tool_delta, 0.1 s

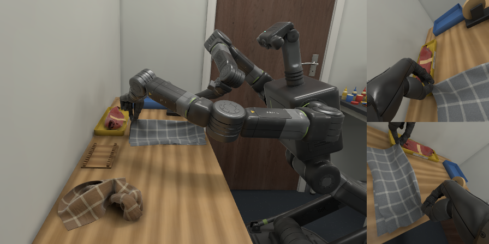R 81 354 1126, -7 100 6, -79 -9 61, 0, tips 19 41 123, 18 54 126, 6 46 122, -10 43 56, -22 42 51. L -169 356 1083, -9 98 19, 43 21 -88, 0, tips 14 -40 123, 23 -52 126, 6 -52 124, -10 -43 56, -22 -42 51. Base. Camera 1231, 2 32 95, 100 -6 0

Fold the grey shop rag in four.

R492508510500500500500t500527487i502483492m498493496r499500501l500500500 L503490511499500499500t504480492i498511495m500509496r499500500l500500500
